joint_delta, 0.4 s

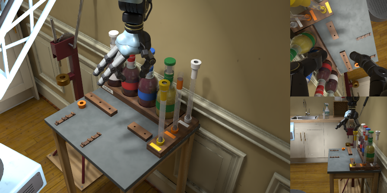R joints 43 32 44 111 -27 49 -125, 651 -87 310, -2 2 -100, -76 64 3, 50, tips 0 -38 176, 30 124 157, 0 36 178, -30 124 157. Torso joints 556. Camera -108 -548 935, 68 37 -63, 49 -87 1

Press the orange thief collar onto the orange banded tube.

R367551450513464431654501t500500500i500500501m500500500r500499501
